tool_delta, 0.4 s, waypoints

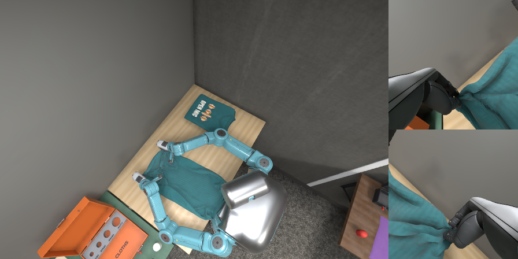R -240 1244 438, -18 98 11, -83 -21 51, 0, tips 15 28 124, 20 43 123, 5 44 124. L -366 1242 235, -18 98 11, 83 21 -51, 0, tips 15 -34 124, 21 -49 125, 4 -47 125. Base. Camera 1385, -2 91 42, 100 2 0

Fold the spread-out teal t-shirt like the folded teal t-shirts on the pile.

R500501495500500500499t505541481i497478486m501490493 L500499497500500500500t506459478i496529484m502514491 B500500500
